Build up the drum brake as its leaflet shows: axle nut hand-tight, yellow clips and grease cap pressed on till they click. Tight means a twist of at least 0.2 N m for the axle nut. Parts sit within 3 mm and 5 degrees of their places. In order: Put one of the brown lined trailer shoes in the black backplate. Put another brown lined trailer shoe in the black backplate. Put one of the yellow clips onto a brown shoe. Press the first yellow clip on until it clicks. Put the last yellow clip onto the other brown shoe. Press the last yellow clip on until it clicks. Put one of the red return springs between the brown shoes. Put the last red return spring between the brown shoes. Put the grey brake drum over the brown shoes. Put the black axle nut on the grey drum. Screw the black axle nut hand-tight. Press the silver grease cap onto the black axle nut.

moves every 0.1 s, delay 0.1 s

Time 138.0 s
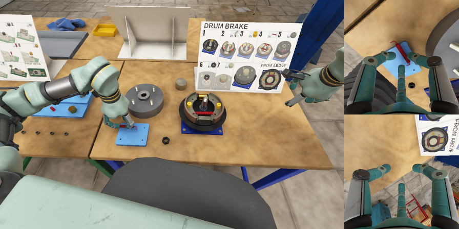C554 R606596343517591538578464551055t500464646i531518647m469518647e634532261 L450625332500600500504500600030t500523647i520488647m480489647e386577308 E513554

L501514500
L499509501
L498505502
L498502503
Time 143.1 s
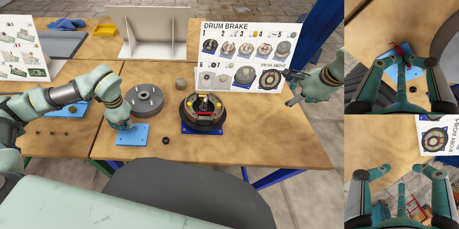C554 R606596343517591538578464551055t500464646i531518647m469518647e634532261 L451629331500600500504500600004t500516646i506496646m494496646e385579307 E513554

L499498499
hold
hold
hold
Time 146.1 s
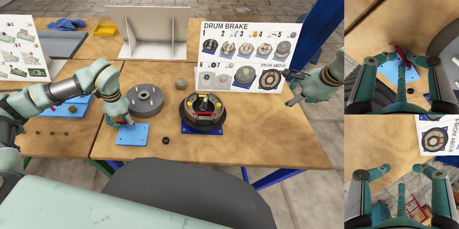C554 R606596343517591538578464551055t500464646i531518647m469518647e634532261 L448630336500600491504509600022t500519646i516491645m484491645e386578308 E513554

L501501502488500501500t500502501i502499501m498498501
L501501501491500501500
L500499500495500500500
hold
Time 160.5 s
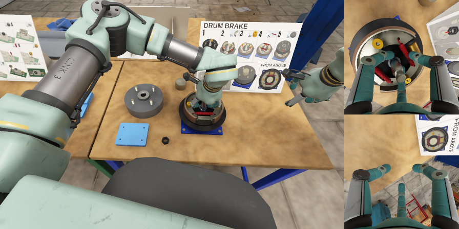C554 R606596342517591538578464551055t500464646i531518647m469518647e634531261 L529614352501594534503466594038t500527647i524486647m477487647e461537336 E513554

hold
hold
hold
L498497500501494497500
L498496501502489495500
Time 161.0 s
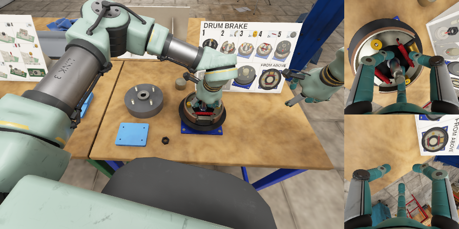C554 R606596342517591538578464551055t500464646i531518647m469518647e634531261 L529614352501594534503466594038t500527647i524486647m477487647e461537336 E513554

L498496502502484493500
L498497502502484493500
L498498502502487495500
L498498502502492497500
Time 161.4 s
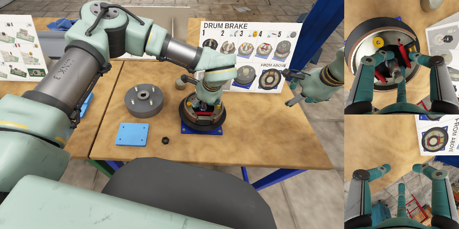C554 R606596342517591538578464551055t500464646i531518647m469518647e634531261 L529614353502593537484464592038t500527647i524486647m477487647e460539337 E513554

hold
hold
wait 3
Lm503501501
hold
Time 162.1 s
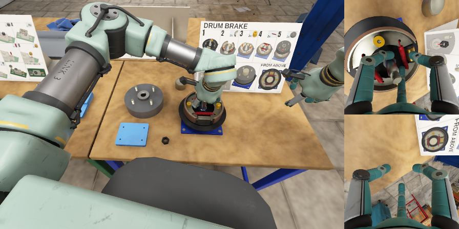C554 R606596342517591538578464551055t500464646i531518647m469518647e634531261 L529614354501592538479463590038t500527647i524486647m477487647e460539337 E513554

hold
Lm503502500
Lm504503500
Lm504503499
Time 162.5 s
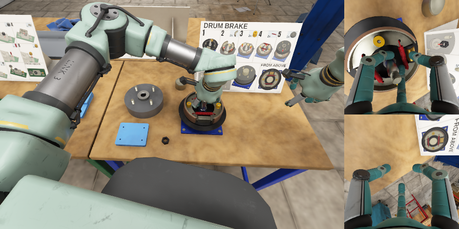C554 R606596342517591538578464551055t500464646i531518647m469518647e634531261 L529613354501592538479463590035t500527647i524486647m481489648e460539337 E513554

Lm504503499
hold
hold
Lm501500500
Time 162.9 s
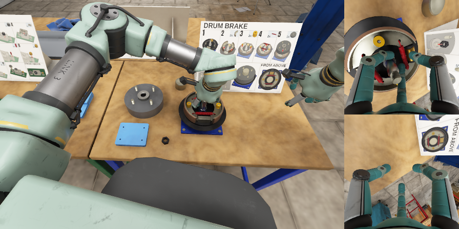C554 R606596342517591538578464551055t500464646i531518647m469518647e634531261 L529613354501592538479463590032t500527647i524486647m485491647e460539337 E513554

hold
Lm503501500
hold
hold
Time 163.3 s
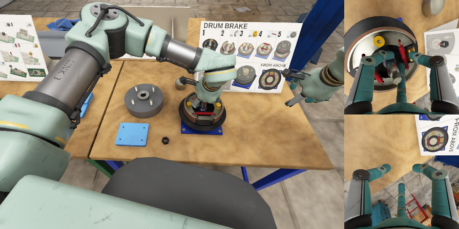C554 R606596342517591538578464551055t500464646i531518647m469518647e634531261 L529613354501592538479463590031t500527647i524486647m487492647e460539337 E513554

Lm503502500
hold
hold
hold
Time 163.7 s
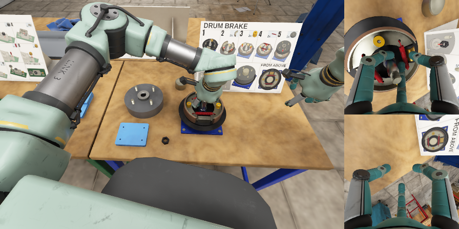C554 R606596342517591538578464551055t500464646i531518647m469518647e634531261 L529613354501592538479463590029t500527647i524486647m489494647e460539337 E513554

hold
hold
hold
L499493498
L499486497
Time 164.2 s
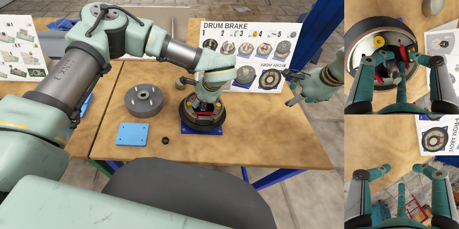C554 R606596342517591538578464551055t500464646i531518647m469518647e634531261 L529613354501592538479463590028t500527647i524486647m490494647e460539337 E513554

L499476497
L498471499
L499470500
L499473501
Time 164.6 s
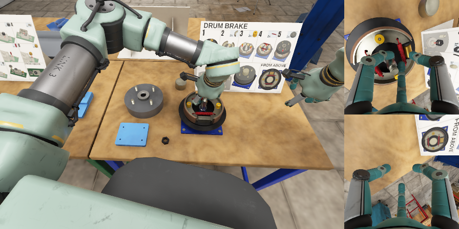C554 R606596342517591538578464551055t500464646i531518647m469518647e634531261 L529606354501592538479463590028t500527647i524486647m490494647e459532336 E513554

L499479500
L498484500
hold
L499495500
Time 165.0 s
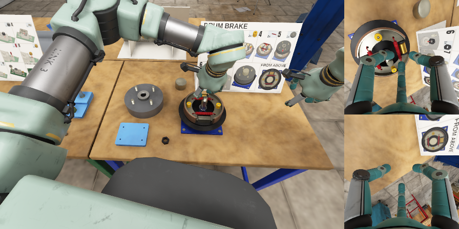C554 R606596343517591538578464551055t500464646i531518647m469518647e634531261 L529599354501592538479463590028t500527647i524486647m490494647e459529336 E513554

L499498499
hold
hold
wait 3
L499499499499505502500m487493500
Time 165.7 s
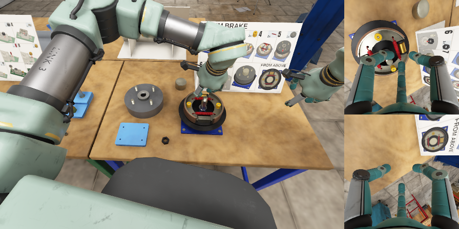C554 R606596342517591538578464551055t500464646i531518647m469518647e634531261 L529598354501592538479463590028t500527647i524486647m490494647e459528336 E513554

L499498498497511504500
L499498496495522508500
L498498495493532511500m495497500
L498498494492541514500
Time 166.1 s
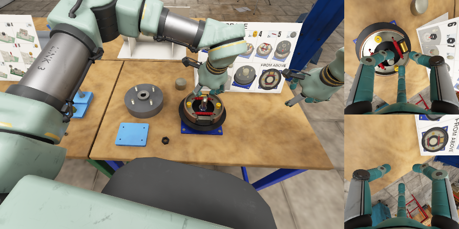C554 R606596342517591538578464551055t500464646i531518647m469518647e634531261 L529598353502594533503467594038t500527647i524486647m477487647e459527335 E513554

L498497494491547514500
L499497493490549513500
L499497493489550512500
L499498493490551510500
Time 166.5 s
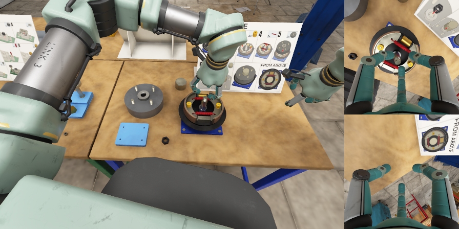C554 R606596342517591538578464551055t500464646i531518647m469518647e634531261 L529598351501598520559483579038t500527647i524486647m477487647e459524335 E513554

L499498493490552508500
L498498492490552506500
L498497493489551505500
L499497493489552503500
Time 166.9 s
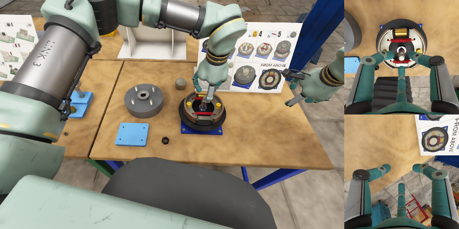C554 R606596342517591538578464551055t500464646i531518647m469518647e634531261 L529598348501600507596497529038t500527647i524486647m477487647e460523334 E513554

L499498493489552502500
L499499493490552499500
L498499493489552498500
L498499494489552496500
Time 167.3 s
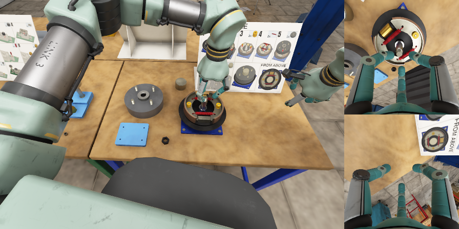C554 R606596342517591538578464551055t500464646i531518647m469518647e634531261 L529598346500600493594497467038t500527647i524486647m477487647e461524334 E513554

L498499494489552494500
L499500495489551492500
L499501495489551490500
L499502496489550489500
